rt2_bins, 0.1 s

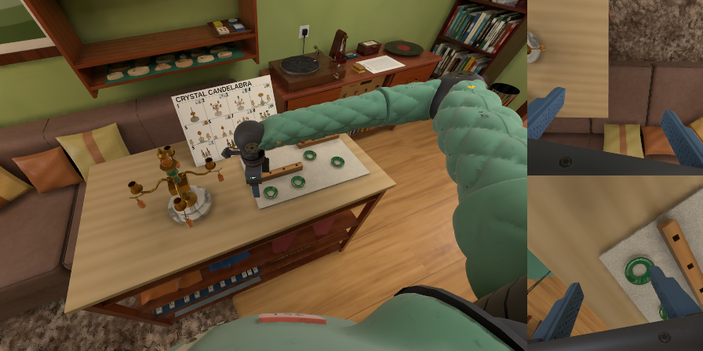R 572 -96 127, 0 -3 -100, 98 -19 1, 76. L 539 597 556, 0 0 -100, 0 100 0, 110. Base. Head -9 50. Camera 136 -66 706, 63 -8 -78, -16 -99 -3

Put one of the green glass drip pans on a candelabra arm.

0 133 118 119 129 129 126 78 128 128 128 128 128 128 0 128 128 128 128 128
